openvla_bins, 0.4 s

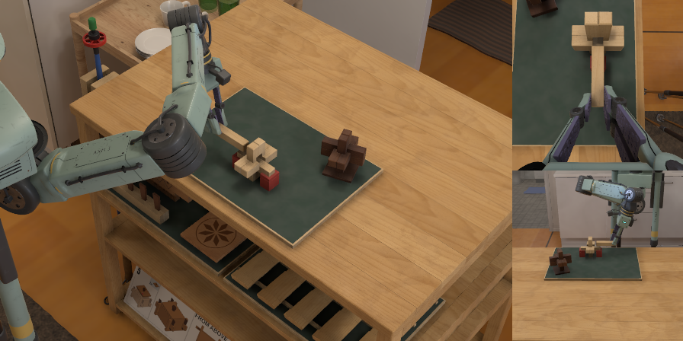R -90 -109 1942, 24 84 49, -68 51 -53, 19. Base. Camera 1380, 1 -71 -70

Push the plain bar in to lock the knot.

129 131 130 128 128 128 22 128 128 128
